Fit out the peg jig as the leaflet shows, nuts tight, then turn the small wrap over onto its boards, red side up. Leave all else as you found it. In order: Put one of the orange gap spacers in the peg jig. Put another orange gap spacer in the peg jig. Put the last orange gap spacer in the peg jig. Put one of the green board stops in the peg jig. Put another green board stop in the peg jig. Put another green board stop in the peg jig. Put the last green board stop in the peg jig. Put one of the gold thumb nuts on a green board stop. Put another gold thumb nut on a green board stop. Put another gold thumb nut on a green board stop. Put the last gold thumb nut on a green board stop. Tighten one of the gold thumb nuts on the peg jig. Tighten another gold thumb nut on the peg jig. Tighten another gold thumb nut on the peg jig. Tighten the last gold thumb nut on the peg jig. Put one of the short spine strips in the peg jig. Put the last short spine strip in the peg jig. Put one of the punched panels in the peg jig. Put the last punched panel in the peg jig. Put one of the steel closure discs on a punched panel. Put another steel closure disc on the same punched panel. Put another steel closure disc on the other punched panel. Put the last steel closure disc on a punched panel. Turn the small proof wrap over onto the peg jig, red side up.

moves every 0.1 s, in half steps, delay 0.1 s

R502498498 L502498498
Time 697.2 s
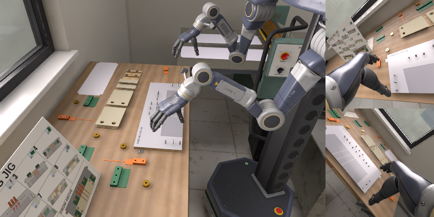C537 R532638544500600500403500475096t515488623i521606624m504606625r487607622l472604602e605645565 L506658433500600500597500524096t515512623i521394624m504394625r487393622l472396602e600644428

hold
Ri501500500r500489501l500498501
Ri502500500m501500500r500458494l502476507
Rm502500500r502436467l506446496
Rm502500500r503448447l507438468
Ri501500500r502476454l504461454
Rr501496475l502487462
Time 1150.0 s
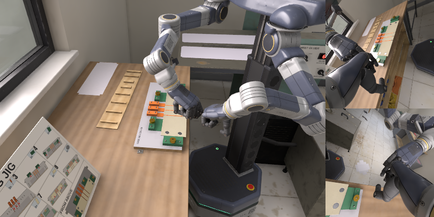C537 R524647427501600500592499460015t517526607i517569608m507544574r490540566l479539559e508591509 L547649411500600500563500422025t517481607i516425607m506456574r490460566l479461559e628629405

Li498498501
R512506503 L496502504
R512520503i499504501e506520495 L498516504e494516498
R512536503e507536493 L498534502e496534498
R510548501e507546493 L496544502e496542498
R510550501e507546493 L496546502i499498499e496542500
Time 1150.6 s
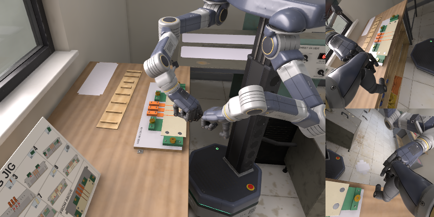C537 R524652427501600500592499460016t517526607i517569608m507544574r490540566l479539559e508598509 L547654412500600500562500422025t517481607i516425609m506456574r490460566l479461559e628636406

R510544503e506542495 L496540502e496538498
R512534503e504536494 L498530504e495532494
R512520503i499502500e504526494 L498516504e493522491
hold
Li498498499
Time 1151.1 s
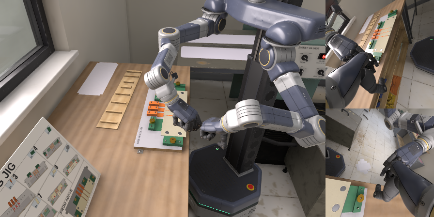C537 R524661427501600500592499460016t517526607i517569608m507544574r490540566l479539559e508606509 L547663412500600500563500422025t517481607i516426608m506456574r490460566l479461559e628644405

hold
hold
Rt500499500i499503501
Rt499491500i498513500
Rt498485508i498525511
Rt498482515i497536515 Li498497500
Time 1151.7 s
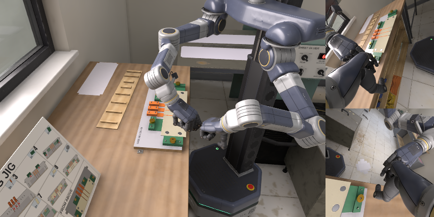C537 R524661427501600500592499460018t517524607i517570608m507544574r490540566l479539559e508606509 L547663412500600500563500422025t517481607i516426607m506456574r490460566l479461559e628644405

Rt500476516i500532511
Rt501476509i503519503
Rt500483502i506507499
Ri506502499
R506500502t499497499i505502499
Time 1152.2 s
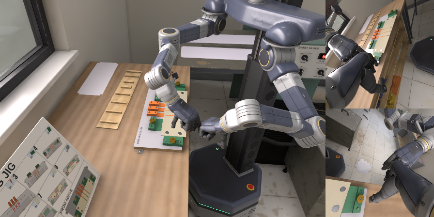C537 R524661427501600500592500460069t516491624i515606624m507544574r490540566l479539559e508606509 L547663412500600500563500422026t516481607i516424607m506456574r490460566l479461559e628644405

hold
Ri501505498 Li499500500
Ri501506497
Ri500507497 Li499501500
hold
Ri499508497
hold
Ri498508496 Li499500500
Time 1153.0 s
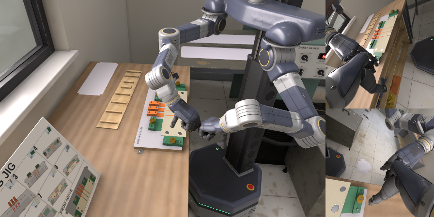C537 R525661427500600500592500461071t515488623i518604625m507544574r490540566l479539559e508606509 L547663412500600500563500423025t517481607i516425607m506456574r490460566l479461559e628644405

Ri497506497
hold
hold
hold
Ri499505498
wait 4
Ri499503498
hold
Ri500504498 Li498498500
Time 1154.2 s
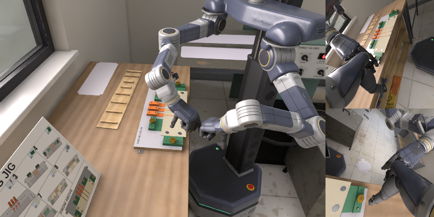C537 R524662427500600500592500461072t515488623i515606623m507544574r490540566l479539559e508606509 L547663411500600501563501423025t516481607i516426608m506456574r490460566l479461559e628644405

hold
Li498497500
hold
Li498497500
R506496500i500503498
R496498506502506500500i500502499 Li498497500
R477504512506514502500i500501499
R452510522512524505500i500499500e489510515
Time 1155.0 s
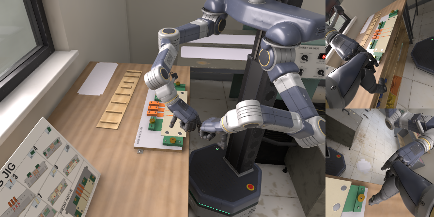C537 R523662427500600501591500459071t515488623i515605623m507544574r490540566l479539559e508606510 L547663411499600501563501423025t516481607i516425608m506456574r490460566l479461559e628644405

R425514534515536507500i500498501e480516528 Li500501500
R406518546517544507500i500500501e473516540
R389520559519552508500e468516548 Li500502500
R374518572519562510500e463518557
R363516585519572512500e462520567
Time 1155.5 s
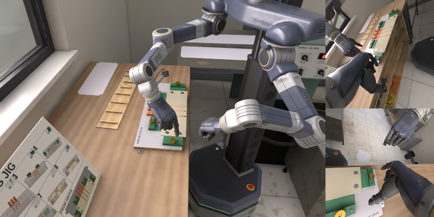C537 R501666438498599516571513430072t515488623i515606623m507544574r490540566l479539559e501609519 L547663412500600500564500423026t517481607i516425608m506456574r490460566l479461559e628644405

R355516601519580512500e468524578
R350516616517586511500e471526582
R347512630515592511500e479524589
R350508646513596513500e485526591
R354504661509600515500e490524596
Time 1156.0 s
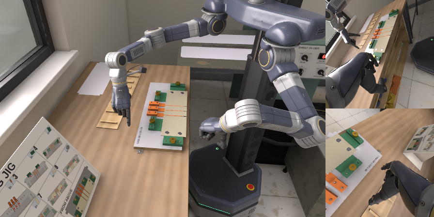C537 R460670467508594532499532405072t515488623i515605624m507544574r490540566l479539559e492616543 L547663412500600500564500423025t517481607i516425608m506456574r490460566l479461559e628644405

R363498673505602516500e498524596
R375492684503600518500e506524593
R388488691500598522500e513524589
R406484693498594524500e519524584
R424480690496588524500e524522576
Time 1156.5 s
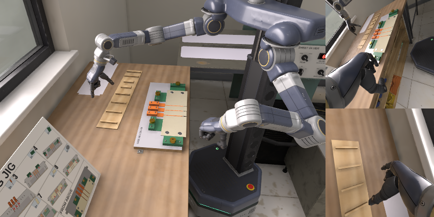C537 R423670516520596520417528451072t515488623i515605624m507544574r490540566l479539559e492623570 L547663412500600500564500423025t517481607i516425608m506456574r490460566l479461559e628644405

R441478684494580524500e525520566
R458478671494572524500e525518558
R474478650496562522500e524514548
R484480627499550518500e521510538
R492484602499540514500e516508525
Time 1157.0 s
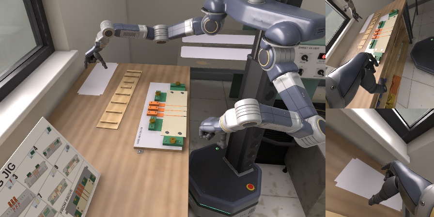C537 R407664564507600503402506521072t515488623i515605624m507544574r490540566l479539559e500628589 L547663412500600500564500423025t517481607i516425608m506456574r490460566l479461559e628644405

R498488572499528512500
R501492540499516508500
R503496514
hold
R502498498
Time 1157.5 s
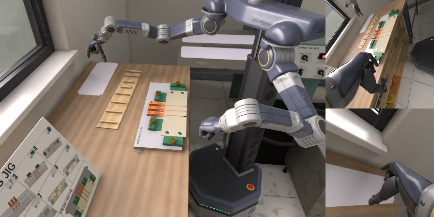C537 R405662582498600500410498543072t515488623i515605624m507544574r490540566l479539559e503630594 L547663412500600500564500423025t517481607i516425608m506456574r490460566l479461559e628644405

hold
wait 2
R502498498
hold
R504498498
hold
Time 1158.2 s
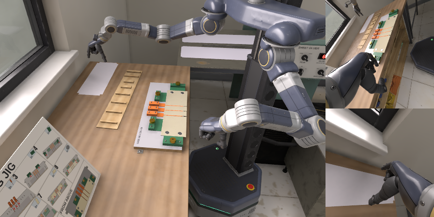C537 R405662581499600501410498543072t515488623i515605624m507544574r490540566l479539559e503630594 L547663412500600500564500423025t517481607i516425608m506456574r490460566l479461559e628644405

hold
hold
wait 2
R502516500
R502538500
R502558500
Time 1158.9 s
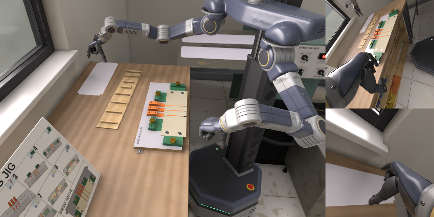C537 R405663581499600501410498543072t515488623i515605624m507544574r490540566l479539559e503631594 L547663412500600500564500423025t517481607i516425608m506456574r490460566l479461559e628644405

R500566500
R502558500
R502542500
R502526502
R504516500
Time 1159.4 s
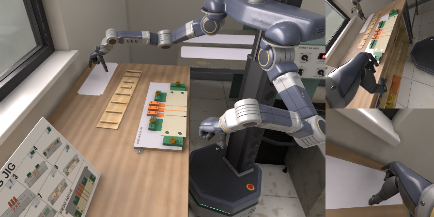C537 R405678581499600501410499543072t515488623i515605624m507544574r490540566l479539559e506637592 L547663412500600500564500423025t517481607i516425608m506456574r490460566l479461559e628644405

R502510500
R502508500
R502504500
hold
hold
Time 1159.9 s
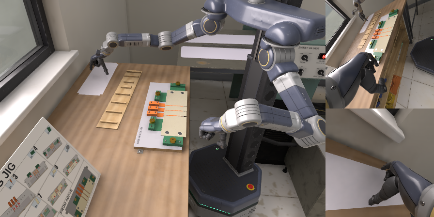C537 R405682581499600501410498543072t515488623i515605624m507544574r490540566l479539559e506639591 L547663412500600500564500423025t517481607i516425608m506456574r490460566l479461559e628644405

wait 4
R502514498
R502528496e497504494
R502528494e498502496
R502520496
R502516498
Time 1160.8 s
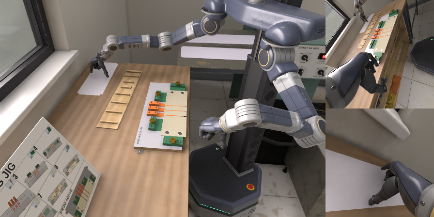C537 R405687580499600501410499543072t515488623i515605624m507544574r490540566l479539559e506639590 L547663412500600500564500423025t517481607i516425608m506456574r490460566l479461559e628644405

R502514502
R507510511500494500500
R514506521500488500500
R523506538500480500500
R530506553500474500500
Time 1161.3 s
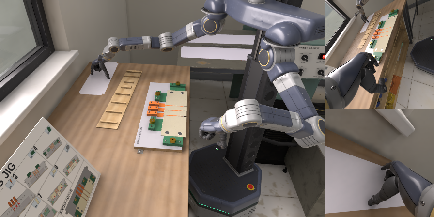C537 R407689583499600500407499537073t516486622i515605624m507544574r490540566l479539559e510642594 L547663412500600500564500423025t517481607i516425608m506456574r490460566l479461559e628644405

R533506557500470502500t498502501
R533506557500468502500t498503501
R533506557500468500500
R533506557500468500500
R533506557500468502500t497504501
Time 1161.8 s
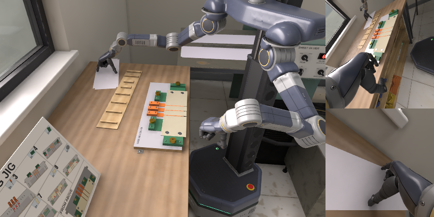C537 R414689596499600500401499512073t516486623i515605624m507544574r490540566l479539559e518645602 L547663412500600500564500423025t517481607i516425608m506456574r490460566l479461559e628644405

R535506559500470502500
R535506559500470500500e524494526
R534506555500468500500
R528506546500474502500
R521506536500480502500
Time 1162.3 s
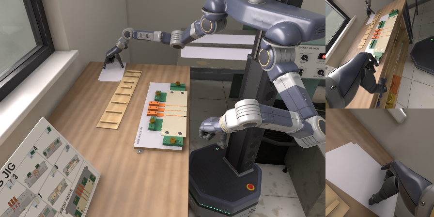C537 R423689611499600500401499483071t515489623i515606624m507544574r490540566l479539559e525643609 L547663412500600500564500423025t517481607i516425608m506456574r490460566l479461559e628644405

R514506523500488502500
hold
Rt498501500
hold
hold
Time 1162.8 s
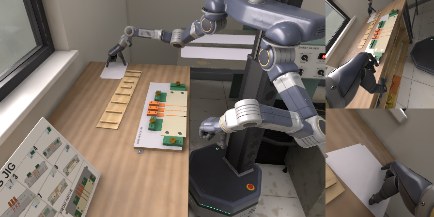C537 R425689616499600500403499474071t515489623i515606624m507544574r490540566l479539559e526643610 L547663412500600500564500423025t517481607i516425608m506456574r490460566l479461559e628644405

Rt498501500
hold
hold
R506506498500488502500t499501499
R511506493500476502500
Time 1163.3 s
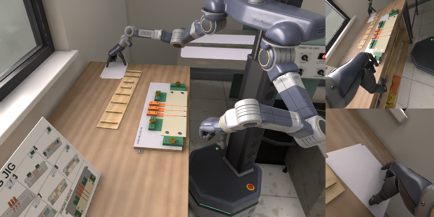C537 R425689616499600500403499474072t514488623i515606624m507544574r490540566l479539559e526643610 L547663412500600500564500423025t517481607i516425608m506456574r490460566l479461559e628644405

R513506489500468502500t499503500
R513506487498462500500t499504501
R515506485498456500500
R517506483498452502500t498503501
R517506485500454502500t499503500
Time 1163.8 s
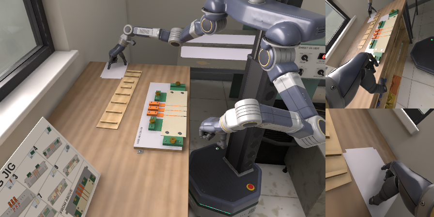C537 R428689612500600499416499445070t515490623i515606624m507544574r490540566l479539559e522640609 L547663412500600500564500423025t517481607i516425608m506456574r490460566l479461559e628644405

R515508485500460502500t499502500
R513508489498468502500
R509508491496476500500
R506508497498486500500
hold
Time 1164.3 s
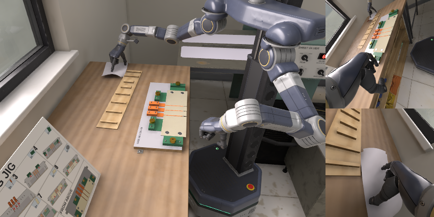C537 R431690608500600500439499421069t515490622i515606624m507544574r490540566l479539559e516635607 L547663412500600500564500423025t517481607i516425608m506456574r490460566l479461559e628644405

R504506500498498502500i501500500
hold
hold
hold
hold
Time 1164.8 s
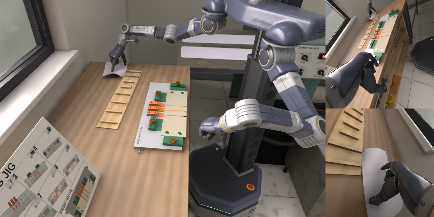C537 R431690608499600500441499420069t515490622i515606623m507544574r490540566l479539559e515635607 L547663412500600500564500423025t517481607i516425608m506456574r490460566l479461559e628644405

hold
Rt499502501
hold
Ri501499500
Ri501498500
Ri500497501
Ri500496501
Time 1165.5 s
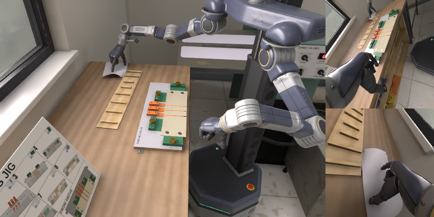C537 R431689608499600500441499419069t515490623i516604623m507544574r490540566l479539559e515635607 L547663412500600500564500423025t517481607i516425608m506456574r490460566l479461559e628644405

Ri500495501
Rt500502500i500494502
Ri500494502
Ri500493502
Rt500503501i500492502
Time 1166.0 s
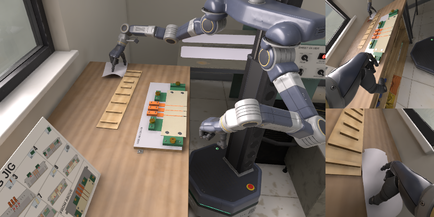C537 R431689608499600499441499419067t515490623i516602625m507544574r490540566l479539559e515635607 L547663412500600500564500423025t517481607i516425608m506456574r490460566l479461559e628644405

Ri500492502
hold
Ri500493502
R504510502t500503500
hold
Rt500502500
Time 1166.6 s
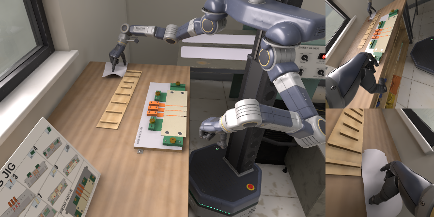C537 R431689608498600498441498419066t515490623i515599626m507544574r490540566l479539559e515635607 L547663412500600500564500423025t517481607i516425608m506456574r490460566l479461559e628644405

Rt500502501i501495501
hold
Rt500503501i501497500
Rt500502500
Ri500498500
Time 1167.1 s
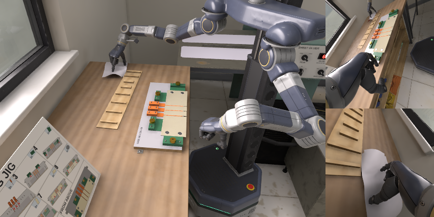C537 R431689608499600499441498419066t516490623i515599625m507544574r490540566l479539559e515635607 L547663412500600500564500423025t517481607i516425608m506456574r490460566l479461559e628644405

Ri500497501
Ri500496501
Ri500495501
hold
Ri500494502
Ri501494502
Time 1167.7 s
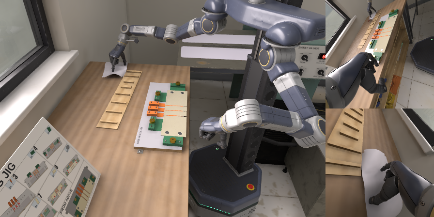C537 R431689608499600499441498419066t516491623i515599625m507544574r490540566l479539559e515635607 L547663412500600500564500423025t517481607i516425608m506456574r490460566l479461559e628644405

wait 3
Rt499502501i500496501
hold
Ri500497500
Ri501498500
Ri501499500
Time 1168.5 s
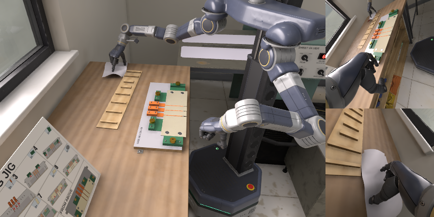C537 R431689608498600498441498419065t515491623i515598626m507544574r490540566l479539559e515635607 L547663412500600500564500423025t517481607i516425608m506456574r490460566l479461559e628644405

hold
hold
Ri501497501
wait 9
Ri500497501
hold
hold
hold
Ri500498500
hold
Rt500501500i501499500
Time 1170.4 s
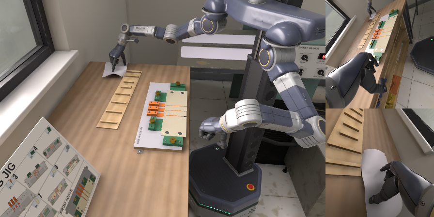C537 R431689608499600499441498419065t515491623i515599626m507544574r490540566l479539559e515635607 L547663412500600500564500423025t517481607i516425608m506456574r490460566l479461559e628644405

hold
hold
hold
Ri500497501
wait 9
R497510492
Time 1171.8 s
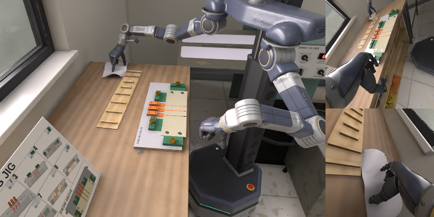C537 R431689608499600499441498419065t516491623i515599626m507544574r490540566l479539559e515635607 L547663412500600500564500423025t517481607i516425608m506456574r490460566l479461559e628644405

R491510483500498500500t499501500i500498500
R488510477i501499500
R486510475500498498500
R486510477500496498500
R486510477t500502500
